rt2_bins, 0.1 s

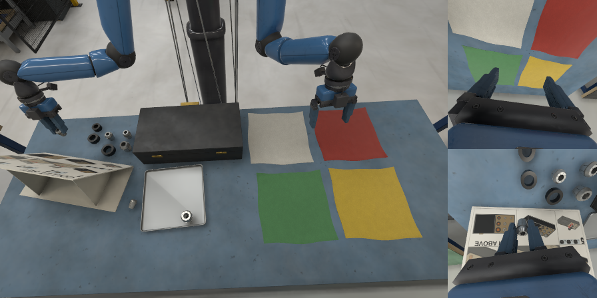R 332 -590 157, 31 1 -95, -1 100 1, 25. L 445 382 228, 32 11 -94, -2 99 11, 94. Base. Camera 806 29 788, -46 0 -89, 8 100 -4

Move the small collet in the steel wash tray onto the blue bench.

0 120 119 116 128 128 128 255 128 128 128 128 128 128 0 128 128 128
